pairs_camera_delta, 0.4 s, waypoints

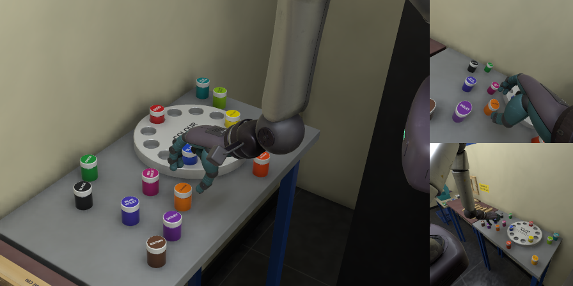R -48 59 1084, -31 71 63, -66 -64 39, 50, tips 15 14 124, 23 79 125, 6 80 125, -10 40 66, -21 39 60. Camera 1612, 5 -83 -56

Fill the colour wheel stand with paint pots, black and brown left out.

position x=-1 y=+6 z=+2 rotation rx=+0.0 ry=+0.3 rz=+0.0 grip=+1 thumb thumb_x=+0 thumb_y=+0 thumb_z=+0 index index_x=+0 index_y=+1 index_z=+0 middle middle_x=+0 middle_y=+0 middle_z=+0 ring ring_x=+0 ring_y=+0 ring_z=+0 little little_x=+0 little_y=+0 little_z=+0
